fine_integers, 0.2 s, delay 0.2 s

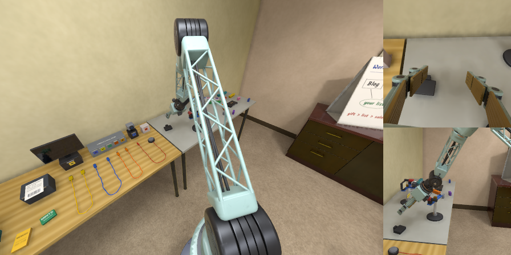R 934 -458 146, 65 -18 -74, -25 -97 1, 102. Camera 43 150 812, 57 -55 -61, -69 -72 0
93385,-45835,14594,28182,-3565,10882,10248

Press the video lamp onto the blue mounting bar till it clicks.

93241,-39626,9117,28655,-3423,10073,10245
